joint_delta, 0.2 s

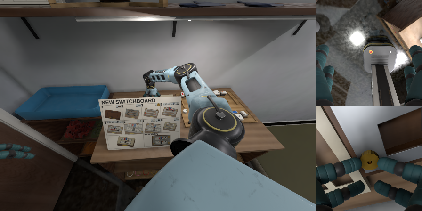R joints 85 60 -116 54 -78 63 155, 506 -550 43, 2 -8 -100, 95 32 0, 18, tips 18 -16 109, 19 18 109, -19 14 108, -19 -14 108. L joints 118 30 -115 84 -65 83 -42, 523 142 271, 0 0 -100, 0 -100 0, 112, tips 19 66 131, 19 -66 131, -19 -66 131, -19 66 131. Torso joints 704. Base. Head -54 46. Camera 101 -66 625, 40 -57 -72, -81 -58 0

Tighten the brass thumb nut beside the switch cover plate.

R503502495504495506621485t500501500i500496498m500500500r500500500 L500499500499500500500500 B500500500 E501500
